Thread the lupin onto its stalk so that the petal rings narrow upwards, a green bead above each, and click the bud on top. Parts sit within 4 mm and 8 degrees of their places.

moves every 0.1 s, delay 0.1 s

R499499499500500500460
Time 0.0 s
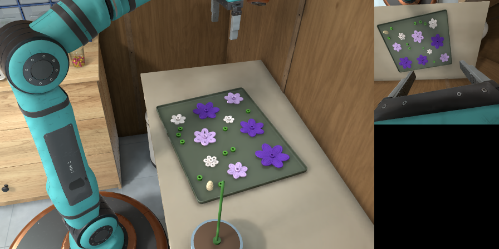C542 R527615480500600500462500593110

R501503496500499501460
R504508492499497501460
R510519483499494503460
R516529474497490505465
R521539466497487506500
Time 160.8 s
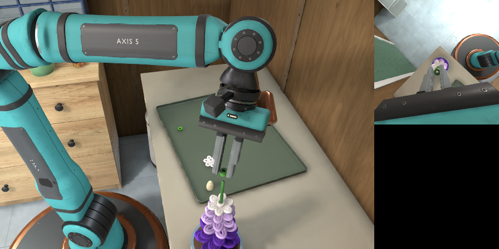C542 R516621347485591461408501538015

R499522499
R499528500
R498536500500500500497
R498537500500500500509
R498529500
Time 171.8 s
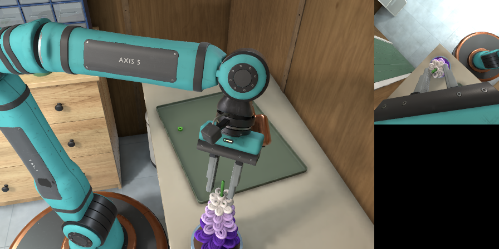C542 R516633351485591460408501538032

R503489553
R501496560
R496508563501500500500
R491518561
R487528559
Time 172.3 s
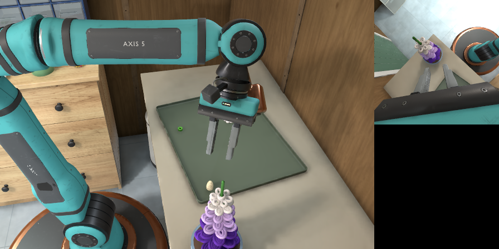C542 R516633375485590460407502538032

R485532556501500500497
R484535555501500500496
R484536554
R483536555501501500497
R483536555
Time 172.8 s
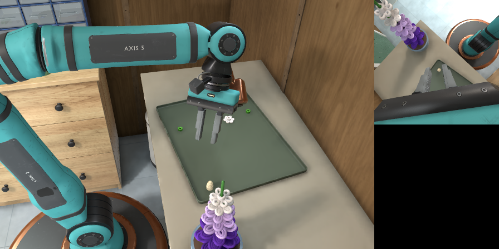C542 R510647398485590460407502538025

R483536554
R484537554
R484536554
R484536555
R483536555
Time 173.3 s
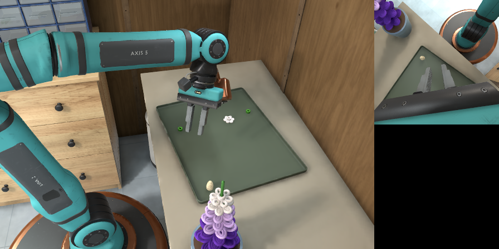C542 R503662421485590460408502538025

R483536555
R483536554
R484536554
R484535552
R485533549
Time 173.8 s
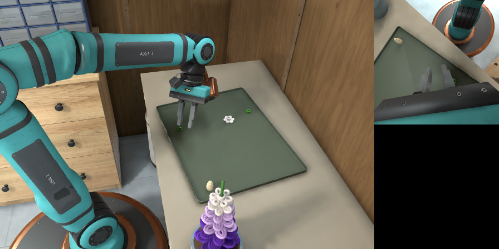C542 R497678445485590460408502538025

R488526539
R492518527
R495510515
hold
hold
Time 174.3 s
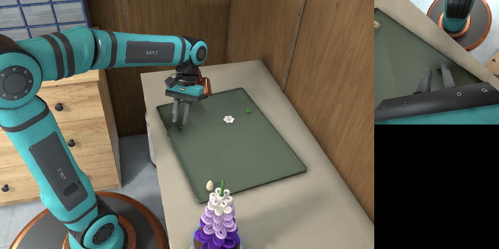C542 R493685456485591460408501538025

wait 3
R500499499
hold
hold
R499505498500500500497
R499511498500500500496
R499516497
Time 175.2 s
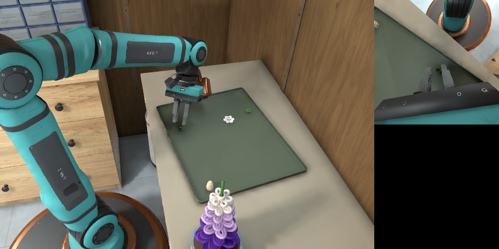C542 R493687456485591461408501539021

R499516498
R499513499
R499510500
R500506500
hold
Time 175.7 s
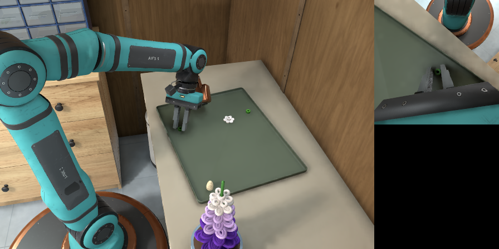C542 R493693456485591461408501539021

hold
R499499499500500500497
R499499499500500500496
hold
R499499499500500500497
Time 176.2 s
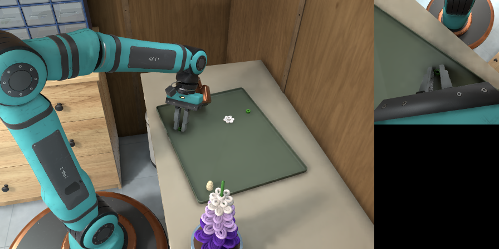C542 R493693455485591461408501539017

hold
hold
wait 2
R500489500
R500478498
R501464492
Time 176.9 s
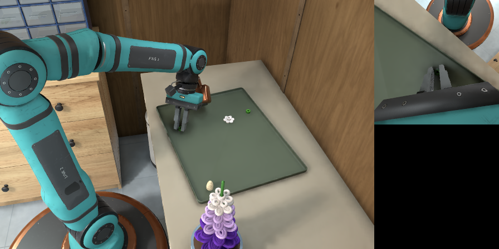C542 R493690455485591461408501539015

R502457484
R506456470
R508460458
R510463449
R510463446
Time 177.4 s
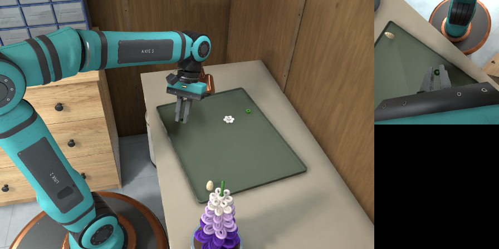C542 R496673443484591461408501539015

R511462444
R511462444
R511463443
R511463444
R511463444
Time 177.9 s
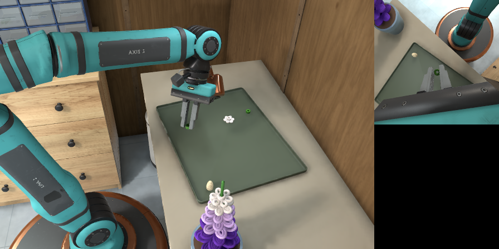C542 R501658419484591462408501539015

R511462444
R511462443
R511462443
R512463443
R512463444
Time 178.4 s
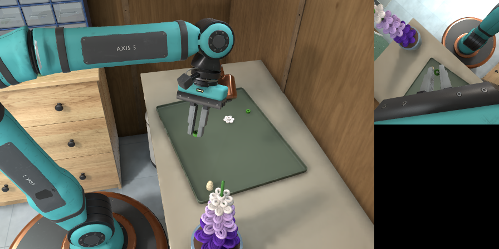C542 R506642396484591462408501539015

R512463444
R511463443
R511464443
R511465442
R512468443
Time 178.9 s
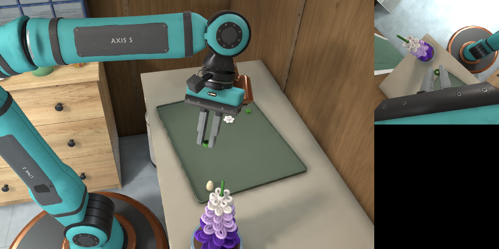C542 R511627372484591462408501539015

R511472445
R509480455
R506486467
R503493482
hold
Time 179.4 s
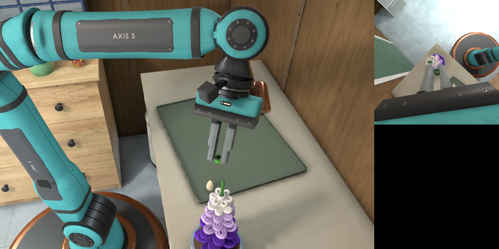C542 R514618354485591461408501539015

R500499498
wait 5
R498499501
hold
hold
hold
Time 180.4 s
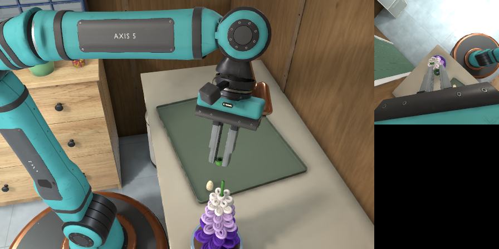C542 R514618354485591461408501539015

hold
R501501491
R502502483
R503505478
R502508480
R501510487
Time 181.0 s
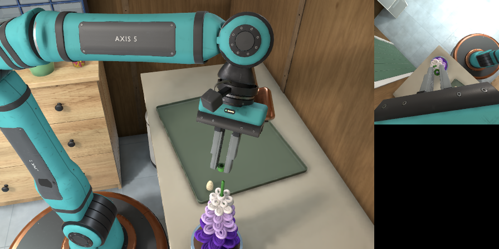C542 R516620349484591461408501539015

R500512494
R499514499
R499518500
R499522500
R499525500
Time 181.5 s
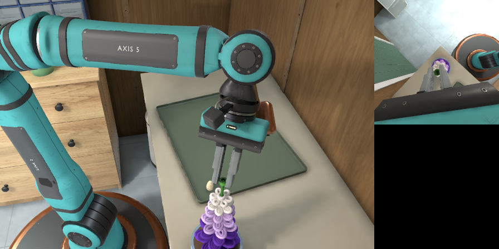C542 R516626346484591461408501539015

R498521500
R498514501
R499506500
R499502500500499500510
hold
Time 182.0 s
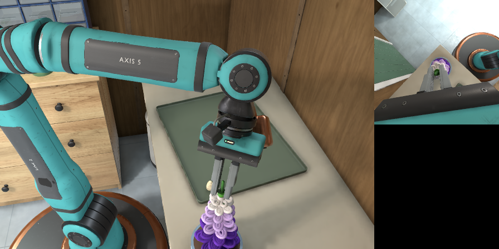C542 R516633347484591461408501539015

hold
hold
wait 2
R498493506500500499507
R498488514
R500483530
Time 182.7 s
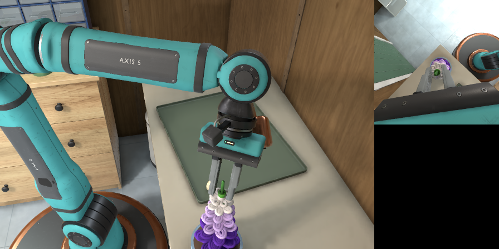C542 R516633347485591460407501538032

R503484545
R506490558
R507498565
R509511566
R509521565
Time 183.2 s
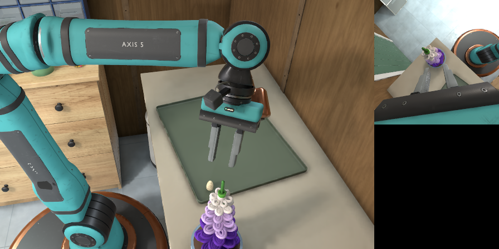C542 R518629368486590460407502538032

R510529563501501501500
R509533562501501500497
R510535562
R510536561501500500497
R510536561
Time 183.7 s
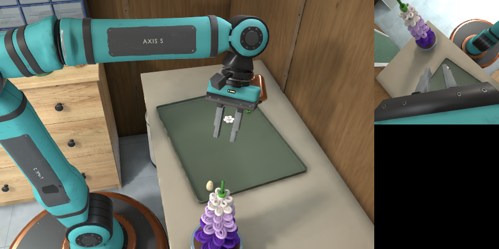C542 R522641395485590460408502538026

R510536561
R510535561
R509536561
R510536561
R509536561
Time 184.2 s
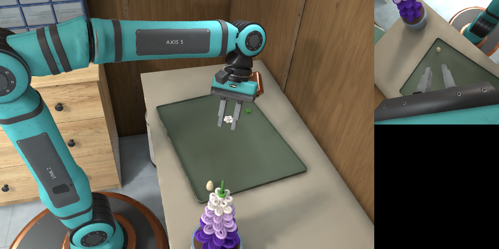C542 R527656421485590460408501538026

R510535561
R510535561
R510535561
R510536561
R510535559
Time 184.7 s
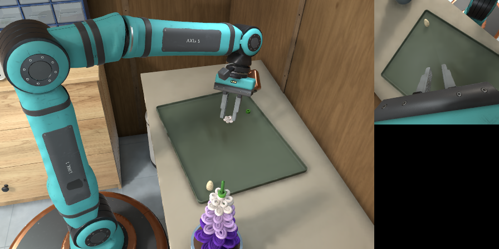C542 R532671447485590460408501538026

R509533555
R507526544
R505519531
R503510517
hold
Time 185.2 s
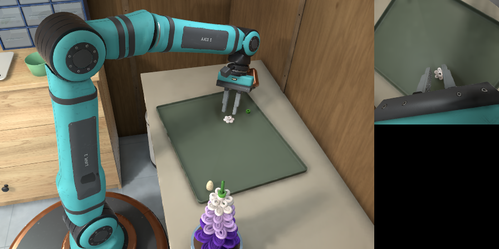C542 R535683467485590460408501538026

hold
hold
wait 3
R500499498
hold
hold
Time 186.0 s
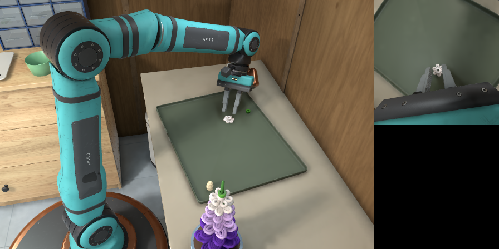C542 R535684467485591461408501538026

hold
R499504499500500500497
R499510499500500500496
R499515499
R499515499
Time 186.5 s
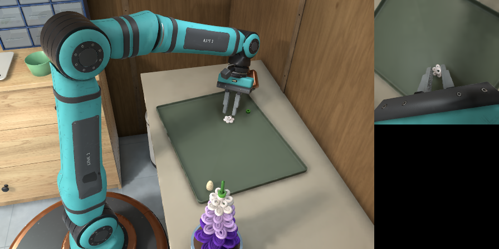C542 R535687467485591460408501538022

R499513499
R499509499
R500506499
hold
hold
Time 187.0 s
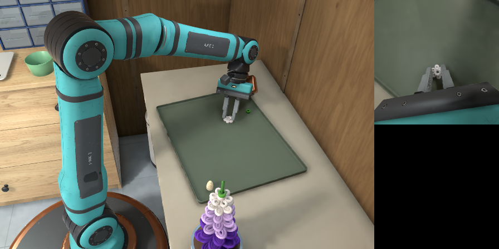C542 R535691467485591460408501538022

R499498500500500500497
R499498500500500500496
hold
hold
hold
R499499499501500500497
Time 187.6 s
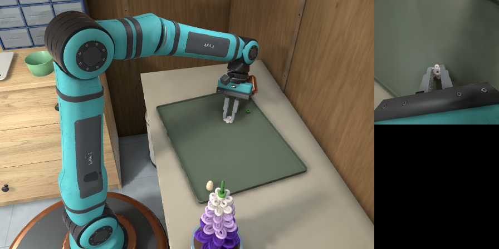C542 R535691467485590460408501538018

hold
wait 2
R500499499
hold
hold
R499488499
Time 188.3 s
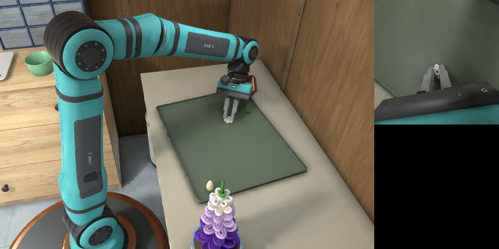C542 R535691467484591461408501538015

R499476497
R498462488
R496455477
R493454461
R491457449
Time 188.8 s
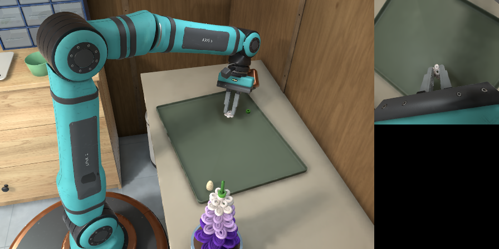C542 R535679463485591461408501538015

R490462441
R490464439
R490464439
R490463439
R490463438
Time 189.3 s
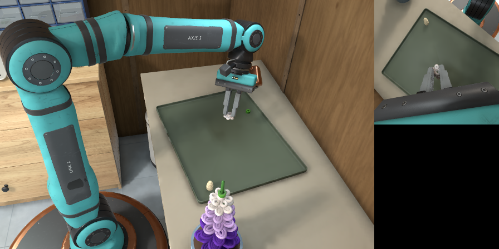C542 R531663438484591462408500538015

R490463438
R490464438
R490464439
R490463439
R490463439
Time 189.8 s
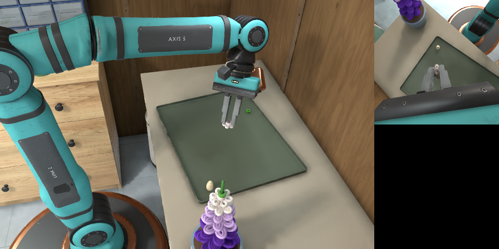C542 R527648412484591462408500538015

R490463438
R490464438
R490463439
R490463439
R489464438
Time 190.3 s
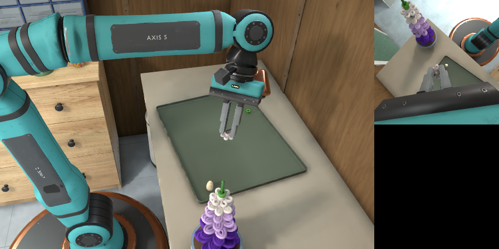C542 R523633386484591462408500538015

R490466438
R490468438
R491472441
R492478451
R494485464
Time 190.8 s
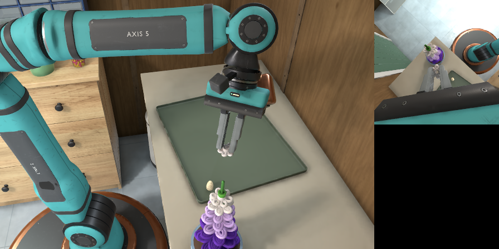C542 R518620361484591462408500538015

R497492480
R498496491
hold
R499499500499500500500
hold
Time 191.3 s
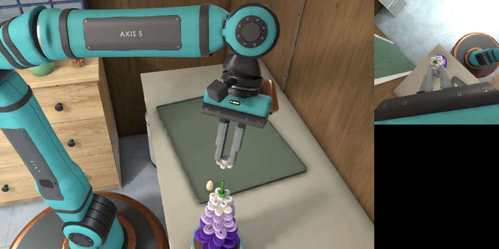C542 R517617354484591461408500538015

R499500499
R497500492
R496501484
R495504480
R496507481
